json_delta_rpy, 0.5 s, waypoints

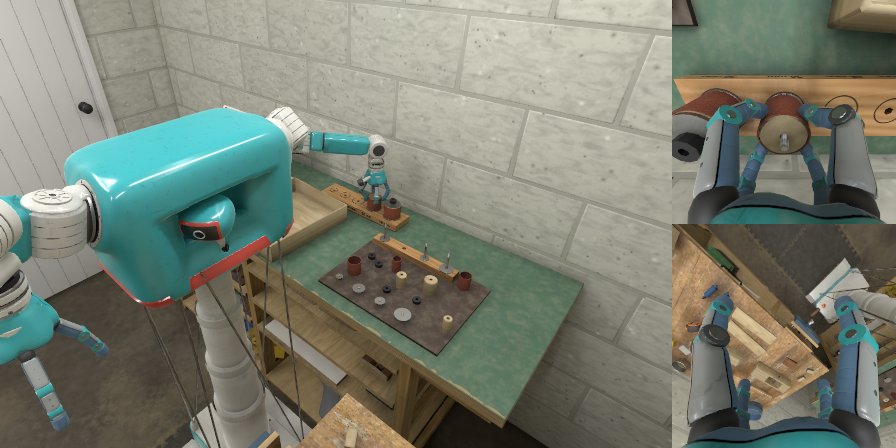R 298 -380 454, 1 -9 -100, 2 100 -9, 126, tips 0 -73 123, 72 0 123, 0 72 123, -72 0 123. L -13 738 75, 0 1 -100, -71 -70 -1, 47, tips 0 30 122, 30 0 123, 0 -31 123, -31 0 123. Base. Camera 775 -360 901, -55 61 -58, 75 66 -1

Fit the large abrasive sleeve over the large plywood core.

{"right": {"position": {"x": 0.2, "y": 1.0, "z": 0.3}}, "left": {"position": {"x": -0.1, "y": -0.6, "z": 12.0}, "rotation": {"roll": -0.1, "pitch": 0.0, "yaw": 0.1}, "grip": 0.43, "thumb": {"thumb_x": 0.0, "thumb_y": 4.4, "thumb_z": 0.3}, "index": {"index_x": 4.0, "index_y": 0.0, "index_z": 0.4}, "middle": {"middle_x": 0.0, "middle_y": -4.2, "middle_z": 0.4}, "ring": {"ring_x": -4.3, "ring_y": 0.0, "ring_z": 0.5}}, "base": {"forward": 0.1, "left": 0.0, "turn_left": 0.0}}
